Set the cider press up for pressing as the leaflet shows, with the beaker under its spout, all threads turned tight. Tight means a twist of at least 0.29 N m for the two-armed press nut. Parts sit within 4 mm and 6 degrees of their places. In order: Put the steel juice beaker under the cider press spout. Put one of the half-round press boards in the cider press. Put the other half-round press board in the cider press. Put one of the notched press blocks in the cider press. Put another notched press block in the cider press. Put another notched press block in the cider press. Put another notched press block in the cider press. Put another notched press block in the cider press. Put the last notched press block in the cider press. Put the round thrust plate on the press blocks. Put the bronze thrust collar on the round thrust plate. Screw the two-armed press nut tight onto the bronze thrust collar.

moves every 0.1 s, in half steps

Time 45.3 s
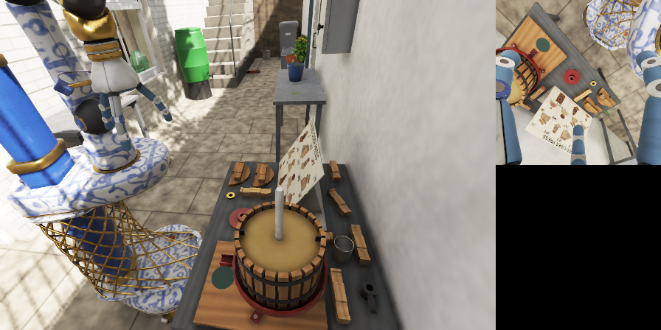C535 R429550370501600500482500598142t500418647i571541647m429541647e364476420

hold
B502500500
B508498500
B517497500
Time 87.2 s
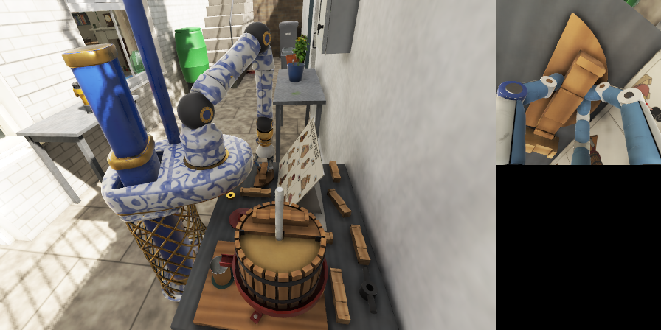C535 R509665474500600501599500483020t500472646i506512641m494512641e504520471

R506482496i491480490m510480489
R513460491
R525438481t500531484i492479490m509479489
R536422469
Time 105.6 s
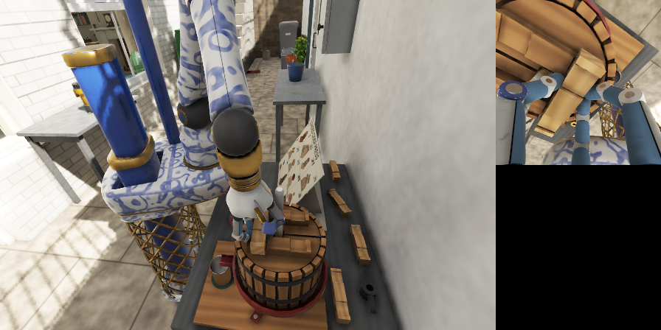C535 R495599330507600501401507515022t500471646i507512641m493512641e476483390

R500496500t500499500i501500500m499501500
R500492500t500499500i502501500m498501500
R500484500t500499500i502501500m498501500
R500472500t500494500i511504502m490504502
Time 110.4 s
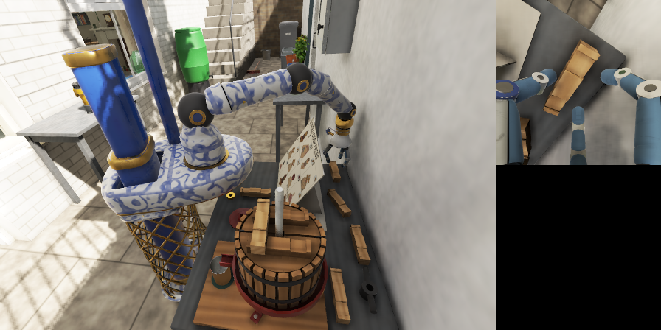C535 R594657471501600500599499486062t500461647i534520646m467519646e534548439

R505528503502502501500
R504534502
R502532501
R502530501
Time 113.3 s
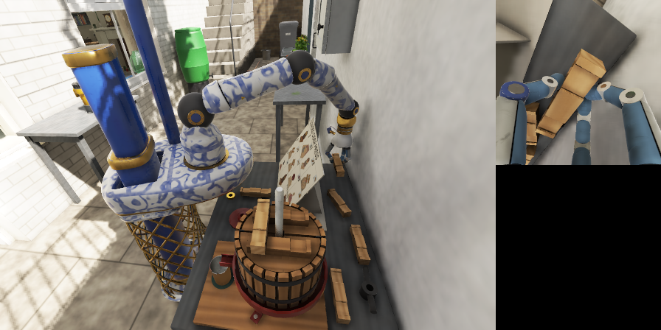C535 R591649461501600501599499485021t500473647i507513641m494513641e533536431

R471428414
R469426406
R469426402
R467426401
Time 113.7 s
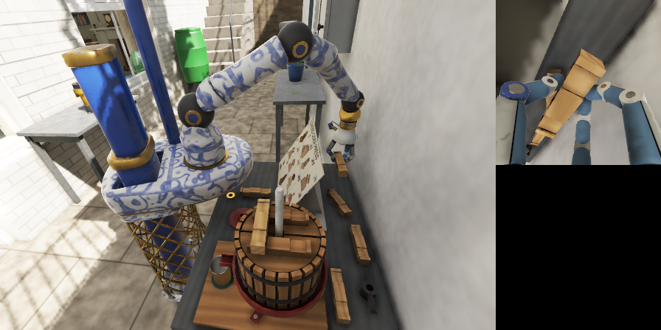C535 R585633441501600501599499485021t500473647i507513641m494513641e526517418

R465426400498500504500
R463426399
R462426401498500504500m509483490
R460426402e443448449
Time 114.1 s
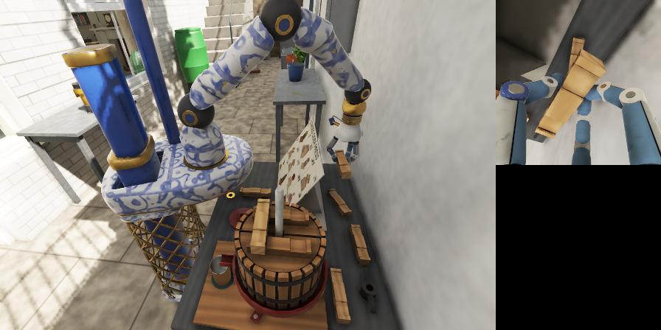C535 R577618420500600501599500485021t500473647i507513641m494513641e515503406

R457428402498502504500e438452453
R455430402e438454462
R453432402498500504500e437458469
R448434402
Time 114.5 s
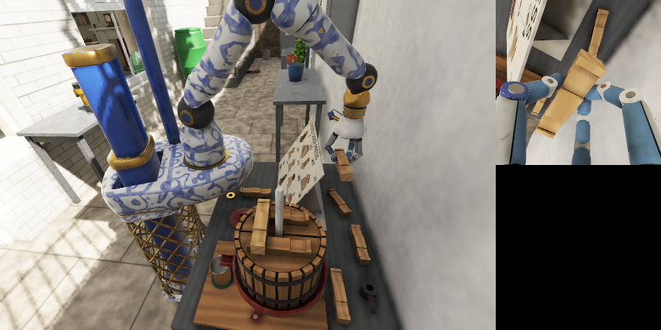C535 R568603400500600500599500485021t500473647i507513641m494513641e501493397

R444438402498500504500
R439444402i492483491m509482490
R437450403498500504500
R433454402498500504500
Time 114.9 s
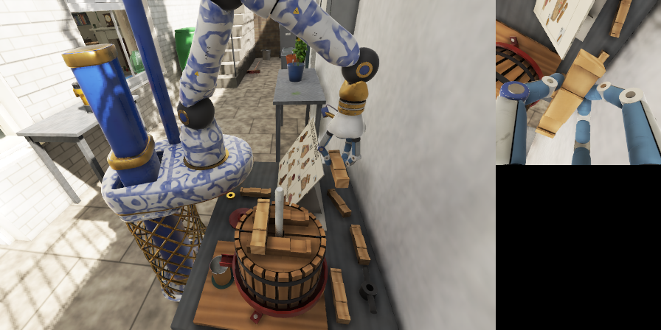C535 R555590379499600499599501485021t500473647i507513641m494513641e487485394

R428462402
R426472402498500504500
R421482402
R420496406498500504500
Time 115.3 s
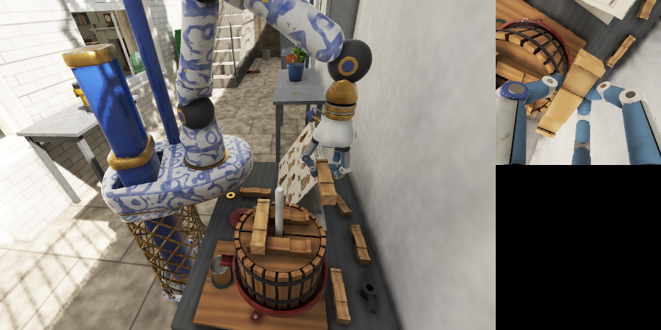C535 R539584358497600499599502485021t500473647i507512641m494512641e477482393

R420510409
R432526421
R445538439
R465542462
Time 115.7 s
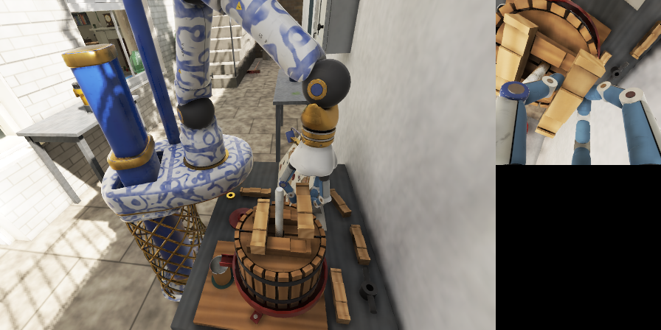C535 R524589341496600498599503485021t500473647i507512641m494512641e474483388

R482538482e502510474
R494522495499500502500
R498506499
hold
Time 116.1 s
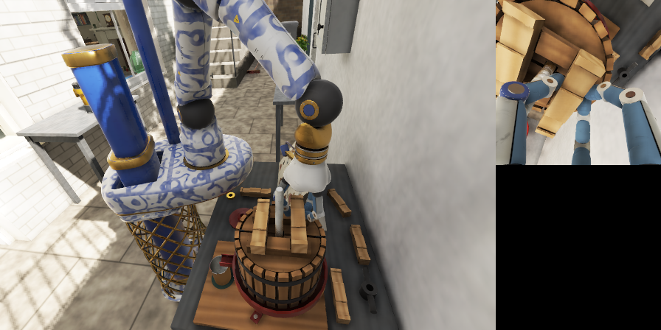C535 R521594338496600498599504485021t500473647i507512641m494512641e474484384

hold
R503502499501504503500i493482492m508481491
R504506500504506504500
R504514500
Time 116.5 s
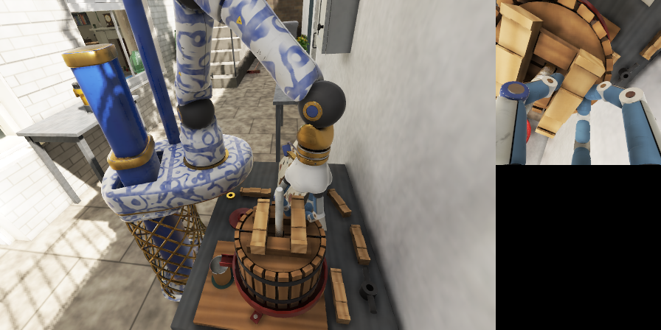C535 R522595338494600500598506483021t500472647i507512641m494512641e475485383

R503518499
R500518500
R500514500
R500508500
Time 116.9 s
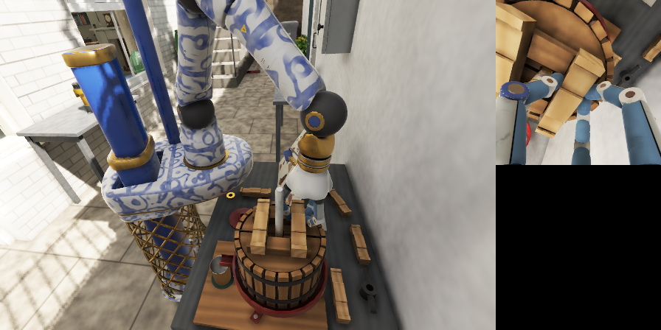C535 R522599338494600500598506482021t500472647i507512641m494512641e477486381

R500506500
hold
hold
hold
hold
